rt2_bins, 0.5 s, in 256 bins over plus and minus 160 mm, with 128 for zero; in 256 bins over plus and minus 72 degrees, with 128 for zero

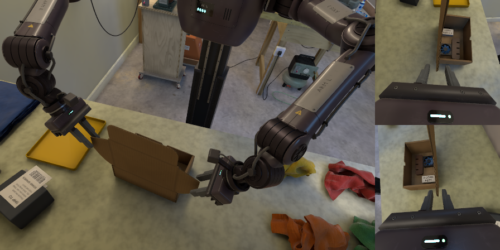R 584 -203 180, -1 57 -82, 100 -2 -2, 22. L 591 141 179, -3 -57 -82, -100 3 3, 39. Base. Camera 897 148 741, -66 -15 -74, -34 93 12

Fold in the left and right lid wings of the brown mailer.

0 128 130 126 128 128 128 255 127 126 125 128 128 129 255 128 128 128
